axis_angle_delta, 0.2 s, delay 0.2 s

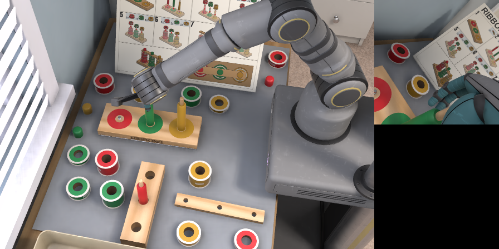R 495 23 895, 1 1 -100, 21 -98 -1, 30, tips 12 18 104, 20 61 106, 5 61 105. Base. Camera 296 720 1848, 8 -56 -83, -99 -16 2

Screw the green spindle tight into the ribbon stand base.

position: -0.2 0.1 0.0; rotation: -0.01 0.00 1.00 54.0; gripper: 3.0; thumb: 0.0 -0.1 0.0; index: 0.0 0.0 0.0; middle: 0.0 0.1 0.0
base: 0.0 0.0 0.0
